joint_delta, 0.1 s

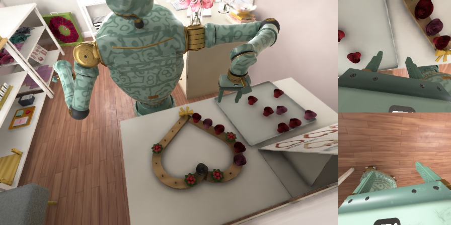R joints 38 27 141 126 89 139 30, -88 -485 698, -17 -6 -98, -93 -32 18, 110. L joints 126 80 -100 135 136 -114 77, 395 323 876, -1 -1 -100, -27 -96 1, 64. Torso joints 167. Base. Camera 833 1 1398, -63 8 -77, 20 98 -6

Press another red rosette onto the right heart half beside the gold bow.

R500499499500501500501500 L491586514476511446363500 B500500500
